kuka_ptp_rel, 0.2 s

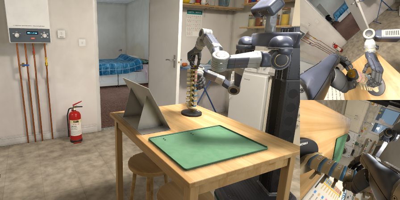R joints 86 30 -65 99 103 -97 -147, 419 -205 935, 72 58 -37, -62 78 0, 41, tips 15 18 124, 21 73 125, 5 74 125, -13 73 122, -28 73 109. L joints -10 89 -60 75 72 -82 13, 427 -199 1092, -1 1 -100, -38 92 1, 37, tips 15 -21 124, 24 -73 125, 6 -73 125, -10 -40 66, -22 -39 60. Torso joints 551. Base. Camera 822 1497 1275, -5 -97 -25, -100 5 1

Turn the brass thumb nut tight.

R: PTP_REL {A1 0.41, A2 -0.53, A3 -0.51, A4 -0.45, A5 -0.52, A6 -0.10, A7 -0.86}
R: GRIP(26.5)
R: SET_thumb({thumb_x 0.5, thumb_y 0.9, thumb_z 0.0})
L: PTP_REL {A1 -2.58, A2 3.13, A3 -5.63, A4 3.32, A5 -9.66, A6 -5.26, A7 27.76}
L: GRIP(37.4)
SET_torso({t1 5.0})
